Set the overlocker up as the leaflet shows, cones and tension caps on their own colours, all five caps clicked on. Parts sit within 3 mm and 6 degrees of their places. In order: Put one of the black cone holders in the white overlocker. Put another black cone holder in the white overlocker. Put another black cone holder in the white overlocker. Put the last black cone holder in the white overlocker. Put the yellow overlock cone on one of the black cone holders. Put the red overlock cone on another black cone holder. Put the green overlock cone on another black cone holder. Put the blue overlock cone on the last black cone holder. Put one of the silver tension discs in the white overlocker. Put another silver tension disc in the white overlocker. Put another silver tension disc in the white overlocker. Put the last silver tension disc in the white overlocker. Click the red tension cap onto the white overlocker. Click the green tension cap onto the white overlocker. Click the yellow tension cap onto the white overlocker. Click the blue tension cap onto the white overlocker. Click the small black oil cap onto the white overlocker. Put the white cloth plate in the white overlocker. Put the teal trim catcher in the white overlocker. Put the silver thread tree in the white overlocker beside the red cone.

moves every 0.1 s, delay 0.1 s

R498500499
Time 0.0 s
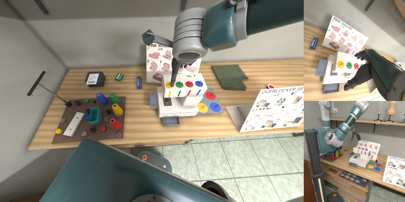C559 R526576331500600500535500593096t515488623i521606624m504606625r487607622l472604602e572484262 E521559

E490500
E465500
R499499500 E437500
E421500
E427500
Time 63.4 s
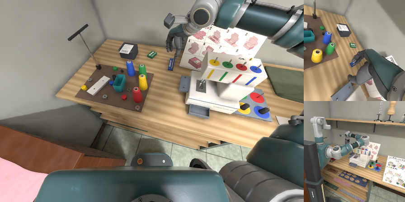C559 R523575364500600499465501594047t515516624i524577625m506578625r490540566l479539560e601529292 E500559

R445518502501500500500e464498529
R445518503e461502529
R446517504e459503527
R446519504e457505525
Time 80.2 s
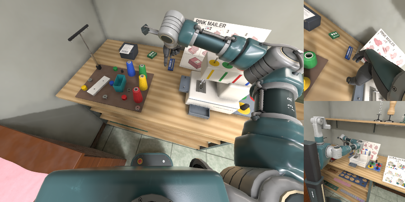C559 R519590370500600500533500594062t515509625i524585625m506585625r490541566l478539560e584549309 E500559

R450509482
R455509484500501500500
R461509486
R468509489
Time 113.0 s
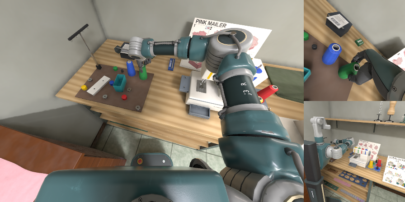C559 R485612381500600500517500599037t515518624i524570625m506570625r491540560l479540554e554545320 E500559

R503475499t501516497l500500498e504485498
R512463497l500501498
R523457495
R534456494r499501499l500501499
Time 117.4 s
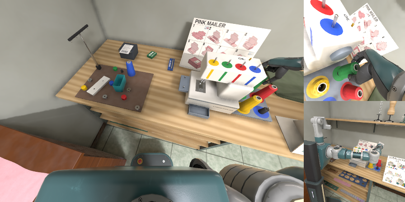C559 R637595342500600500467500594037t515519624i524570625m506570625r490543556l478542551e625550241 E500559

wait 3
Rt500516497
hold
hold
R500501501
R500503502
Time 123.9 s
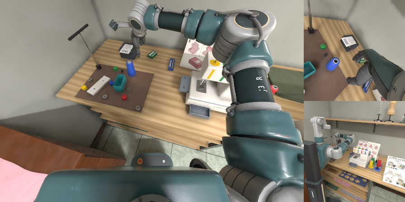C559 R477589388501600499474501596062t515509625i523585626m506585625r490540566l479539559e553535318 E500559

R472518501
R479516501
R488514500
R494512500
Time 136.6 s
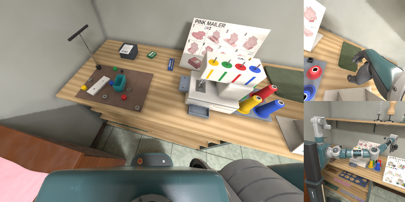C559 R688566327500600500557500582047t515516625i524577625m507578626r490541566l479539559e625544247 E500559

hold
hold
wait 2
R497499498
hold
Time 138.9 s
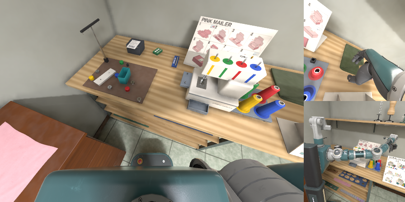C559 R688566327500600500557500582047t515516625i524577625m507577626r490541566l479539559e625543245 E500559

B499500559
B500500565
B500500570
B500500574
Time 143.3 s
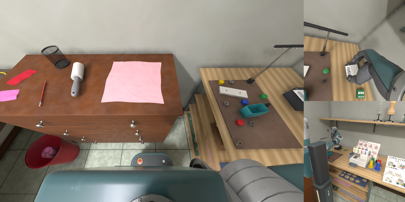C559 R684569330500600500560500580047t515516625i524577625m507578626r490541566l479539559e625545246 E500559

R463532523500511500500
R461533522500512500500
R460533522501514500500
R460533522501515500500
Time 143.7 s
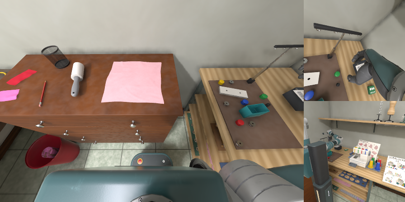C559 R669583339500600499572500569047t515516625i524577625m507578626r490541566l479539559e625548244 E500559

R460532523500515501500
R460532525500514501500
R462532527500511500500e493490531
R464531528501509500500
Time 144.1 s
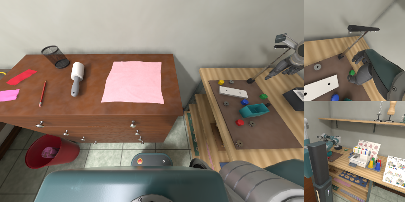C559 R653597350500600499585500553047t515516625i524577625m507578626r490541566l479539559e624547251 E500559

R468529528501507500500
R471530527500505500500
R477528524500503500500
R482527520500502501500
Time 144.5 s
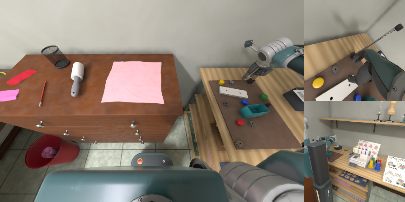C559 R640610362500600499589500545047t515516625i524577625m507578626r490541566l479539559e620544266 E500559

R487524514501502501500
R491521510
R495516505
R498511501
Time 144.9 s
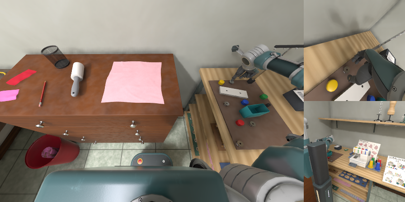C559 R636621367500600500590500543047t515516625i524577625m507578626r490541566l479539559e616546275 E500559

R499505499
R499501499
hold
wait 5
R500506499499505499500t500505500i500495500m500494500
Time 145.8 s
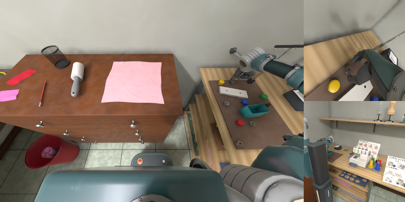C559 R636623368500600500590500543047t515516625i524577625m507578626r490541566l479539559e615547277 E500559

R501513499499509499500
R500515499500507500500t500505500i500495500m500494500
R500511499500503500500t500505500i500495500m500494500e495503508
R500507498t500504500i500495500m500494500e497502505
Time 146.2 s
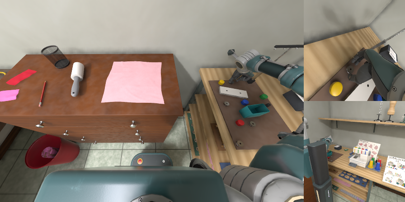C559 R636627368500600499594500535037t515520625i524573625m507572626r490541566l479539559e614549280 E500559

R499504499t500504500i500495500m500494500e497501505
Rt500505500i500495500m500494500
Rt500505500i500495500m500494500
Rt500506500i500495500m500494500
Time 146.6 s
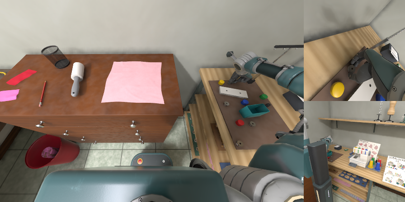C559 R637630368500600499594500535027t515524625i524566625m507564626r490541566l479539559e613549281 E500559

Rt500506500i499495500m500494500
Rt500504499i499499500m500498499
Rt500509498i499498499m499498498r500500499
Rt501513496i499496498m499496497r500500497l501501498
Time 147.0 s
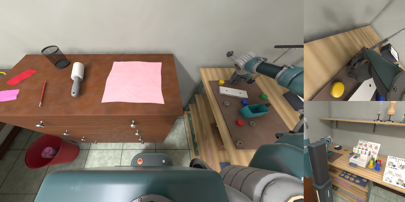C559 R637629368500600499594500535021t515525625i524563626m507560626r490541566l479539559e613549281 E500559

Rt501514496i499494498m499495498
Ri499493498m500494498r500500497l501500497
Rr500500497l500500497
hold
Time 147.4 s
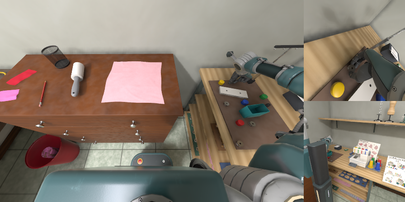C559 R637630368500600499594500535019t515528624i524563625m506560625r490541563l479539557e613549281 E500559

Rm500495498r500500497l500500498
R499498498r500500497l500501498
R498489498500499500500
R496477499500498500500r500501497l500501498
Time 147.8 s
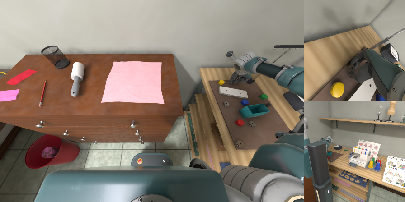C559 R637630368500600499594500535019t515528624i524563625m506559625r490540560l479539554e613549281 E500559

R491462500500493500500t500509498i499495499m500497499l500501498
R485453501500487500500
R479448502501483500500r499501499l500501499
R476448502500482500500e506487485
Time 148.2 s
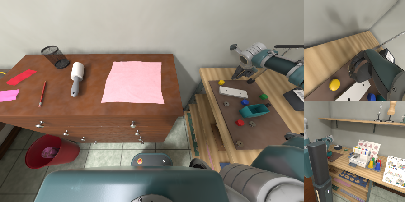C559 R633616368500600499590500544019t515528624i524563626m506560625r491541557l478541551e615545276 E500559

R474448502500481499500e504486488
R473449501500481500500e503486489
R472450501500481500500
R471451502500481500500
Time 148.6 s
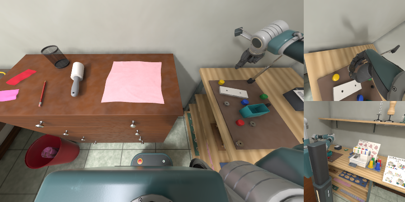C559 R623595369501600499575500566019t515528624i524563626m506560625r490542556l478542551e618539270 E500559

R470451503500481500500
R470451503500481500500
R471453504500482500500
R473457504500483500500e494485506
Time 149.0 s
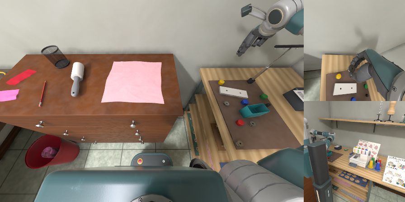C559 R611575371501600500554500584019t515528624i524563626m506560625r490542556l478542551e618535269 E500559

R476462503500485500500
R479466501500487500500
R483472500500489500500
R487476500500491500500
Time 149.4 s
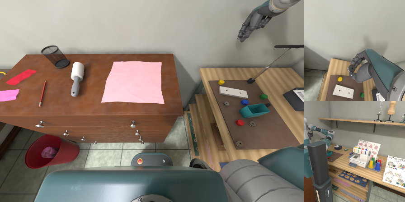C559 R602558373501600500534500594019t515528624i524563626m506560625r490542556l478542551e615529271 E500559

R490482500500494501500
R492488500500496501500
R495493499500498500500
hold
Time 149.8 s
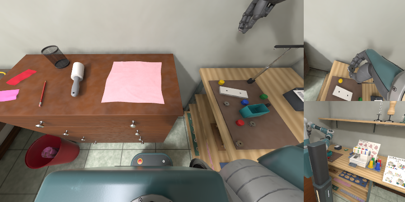C559 R598551373500600500525500597019t515528624i524563626m506560625r490542556l478542551e614527273 E500559

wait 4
R499500499
hold
R499500499
hold
hold
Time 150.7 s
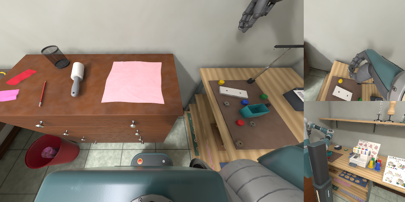C559 R597550373501600500524500597019t515528624i524563626m506560625r490542556l478542551e614527273 E500559

B500500499
B499497491
B498492475
B496487456
B495482442
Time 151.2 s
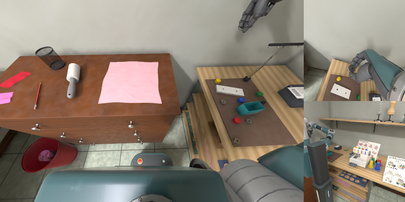C559 R597550373501600499524500597019t515528624i524563626m506560625r490542556l478542551e613527274 E500559

Rt502508498i499494498r500501500 B494480434
B494479432
B494481436
B495484446
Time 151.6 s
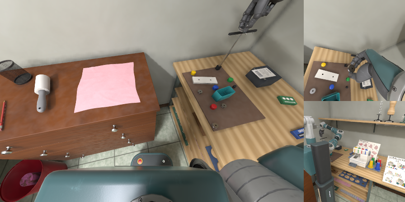C559 R597551373500600500524500597020t515527624i524563625m506560625r490543556l478542551e613527273 E500559

B497488460
B499494478
B500499491
B499502492
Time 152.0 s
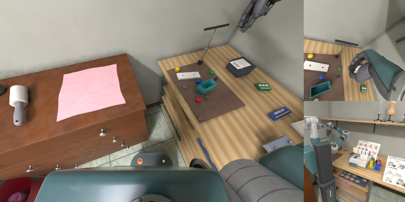C559 R596550373500600500524500597020t515527624i524563625m506560625r490543557l478542551e612527274 E500559

B498504483
Rt500509499 B497505470
B497507459
B497508450
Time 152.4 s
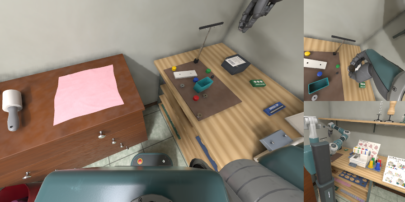C559 R597551373501600499524500597020t515527624i524563625m506560625r490543557l478542551e614527273 E500559

B496509442
B495510435
B495512429
B495513424
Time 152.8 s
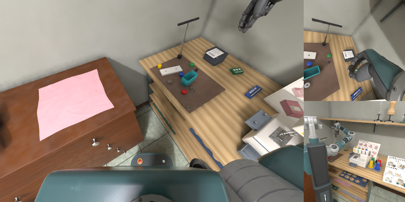C559 R597551373501600500524500597020t515527625i524563625m506560625r490543557l478542551e613527276 E500559

B495514421
B494514418
B494514417
B495514416
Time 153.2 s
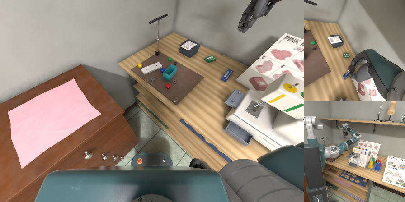C559 R597550373501600500524500597020t515527625i524563625m506560625r490543557l478542551e612527277 E500559

B495514418
B495513421
B495512426
B495512430
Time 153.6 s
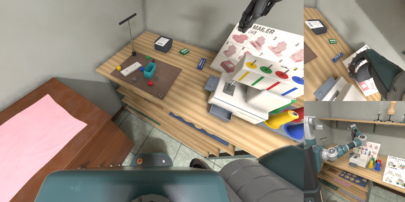C559 R597550373500600500524500597020t515527625i524563625m506560625r490543557l478542551e613527277 E500559

B495511436
B496510444
B497508453
B497506462
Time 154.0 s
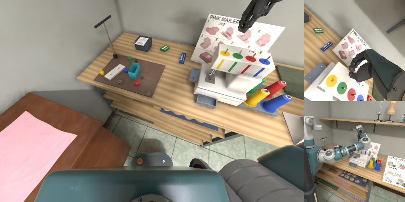C559 R597550373500600500524500597020t515527625i524563625m506560625r490543557l478542551e613527276 E500559

B498504472
B498503482
B499501492
hold
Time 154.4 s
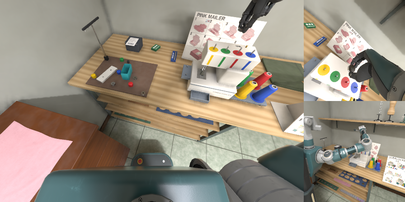C559 R597551373500600500524500597020t515527625i524563625m506560625r490543557l478542551e613527274 E500559

hold
hold
hold
hold
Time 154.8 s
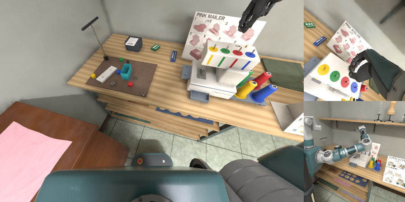C559 R597551373501600500524500597020t515527625i524563625m506560625r490543557l478542551e613527273 E500559

R506502493500497500500
R515505487500494500500
R525507480500492500500
R529508477500490500500
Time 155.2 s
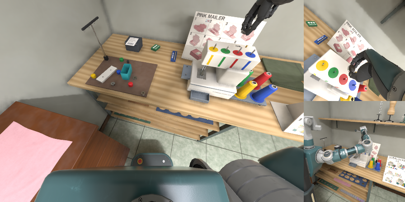C559 R600552371501600499520500598020t515527625i524563625m506560625r490543557l478542551e616529270 E500559

R528509477500490500500
R525509480500491500500
R519509484500493500500
R513510488500495500500
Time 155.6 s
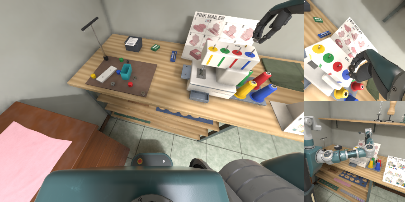C559 R613556362500600500505500600020t515527625i524563625m506560625r490543557l478542551e620535261 E500559

R507510493500497500500
R502509497t501510497
R499505499
hold
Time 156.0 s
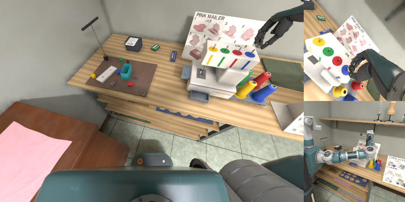C559 R616560359500600500501500600019t515527625i524563625m506560625r490543557l478542551e622538258 E500559

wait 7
R498499499
hold
hold
hold
R499502500
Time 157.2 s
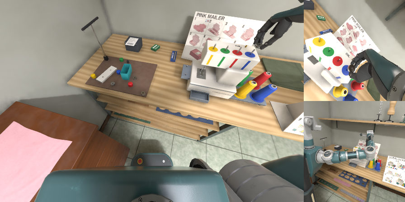C559 R616560359500600500501500600019t515527624i524563625m506560625r490543557l478542551e622539258 E500559

R499506501
R499507501
R499507500
R499507499
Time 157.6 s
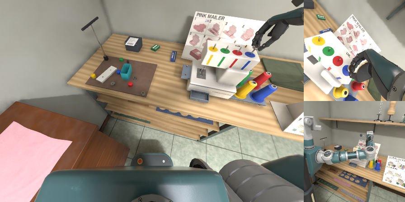C559 R616563360500600500501500600019t515527624i524563625m506560625r490543557l478542551e622539258 E500559

R499508498
hold
R498501499
hold
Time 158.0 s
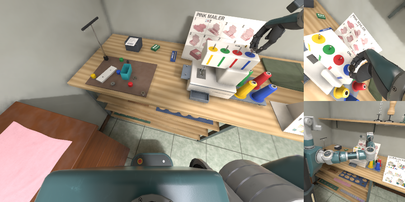C559 R616566360500600500501500600019t515527624i524563625m506560625r490543557l478542551e622540257 E500559

hold
R498504499
R498509499
R499510499
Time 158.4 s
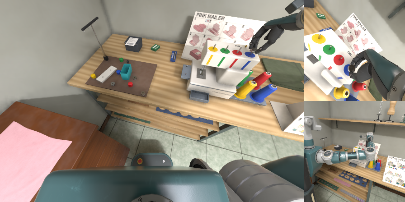C559 R616567360500600500501500600019t514527624i524563625m506560625r490543557l478542551e622540257 E500559

R499508499
R499505498
hold
R499500499
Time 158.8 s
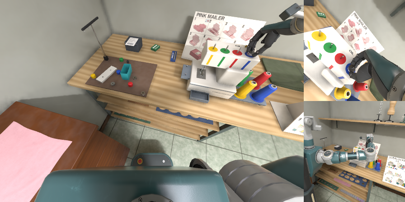C559 R616570360500600500501500600019t514527624i524563625m506560625r490543557l478542551e623541256 E500559

hold
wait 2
R498501499t501505499i500497499m500498499
Rt499500500i500499500m500499500
Rt500499500i500501500m500501500
